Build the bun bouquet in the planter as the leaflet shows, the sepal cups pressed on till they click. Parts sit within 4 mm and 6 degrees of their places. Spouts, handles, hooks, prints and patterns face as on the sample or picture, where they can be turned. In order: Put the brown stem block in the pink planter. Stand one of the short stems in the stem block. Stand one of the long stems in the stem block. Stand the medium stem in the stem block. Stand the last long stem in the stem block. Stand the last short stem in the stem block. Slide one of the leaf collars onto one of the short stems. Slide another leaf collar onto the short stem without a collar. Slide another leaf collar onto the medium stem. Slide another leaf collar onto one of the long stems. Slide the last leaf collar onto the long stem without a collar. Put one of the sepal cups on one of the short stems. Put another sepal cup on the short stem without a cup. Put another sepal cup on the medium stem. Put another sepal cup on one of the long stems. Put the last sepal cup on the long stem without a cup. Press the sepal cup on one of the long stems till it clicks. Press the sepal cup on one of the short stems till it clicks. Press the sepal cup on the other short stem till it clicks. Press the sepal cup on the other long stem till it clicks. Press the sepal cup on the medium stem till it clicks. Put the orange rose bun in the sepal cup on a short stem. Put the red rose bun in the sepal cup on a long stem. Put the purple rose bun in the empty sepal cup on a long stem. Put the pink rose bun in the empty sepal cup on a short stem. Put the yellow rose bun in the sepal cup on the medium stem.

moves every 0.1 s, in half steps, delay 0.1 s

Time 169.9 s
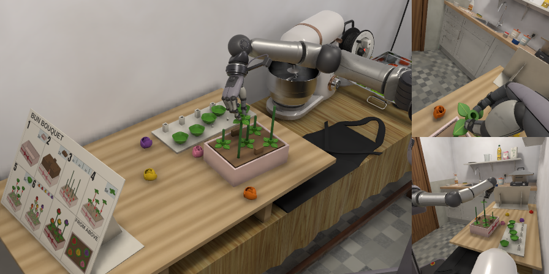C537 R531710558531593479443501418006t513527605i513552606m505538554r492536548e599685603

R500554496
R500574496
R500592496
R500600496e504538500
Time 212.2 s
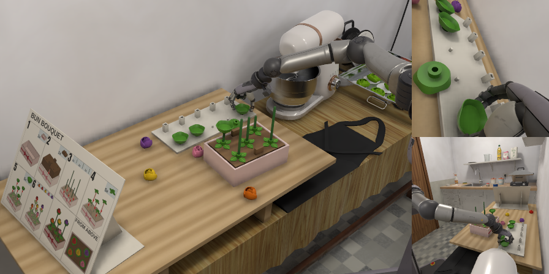C537 R538756640500600500403500526050t512505604i520568605m506566605r492534555e630687623

Rt500507500i500496500m500499500
Rt500512500i500494499m500498499r500500497
Rt500510500m500496499
Rt500509500i500494500m500494499
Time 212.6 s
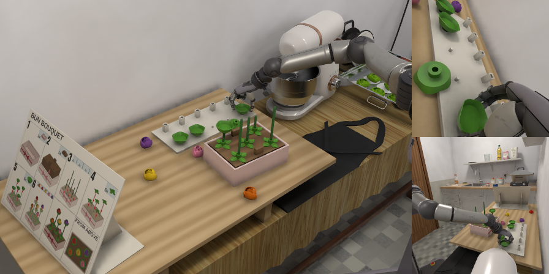C537 R538756640500600500403500526046t512508604i520566605m505566605r492534553e630687623

Rr500500498
Rr500500498
Rr500500498
hold
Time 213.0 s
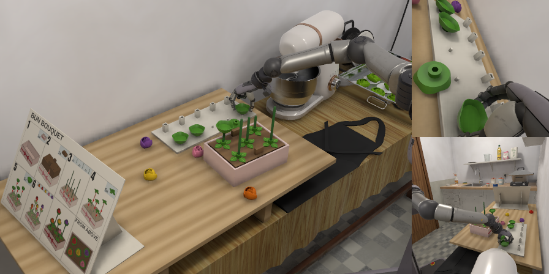C537 R538756640500600500403500526046t512507605i520565606m505566605r492534550e630687623

R500492498t501509500i499496499r500500498
R500478498
R503460488500496500500
R505444472500490500500r500501499
R509430446500480500500
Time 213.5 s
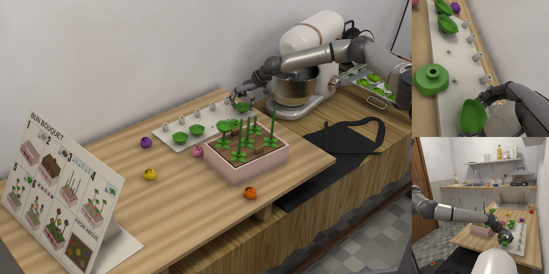C537 R538752639500600500403500525046t513507605i520565605m505565605r492534549e632686623

R512418418500472500500
R515412395500464500500r500501499
R518410381500460500500
R520412375500460500500
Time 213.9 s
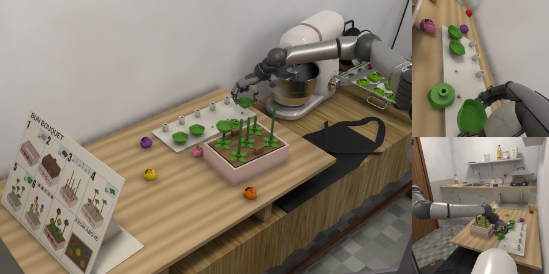C537 R540740627500600500400500510046t513507605i520565605m505565605r492535548e637685625

R520416371500458500500
R518418371498460500500
R518420371498460500500
R517430387500464500500
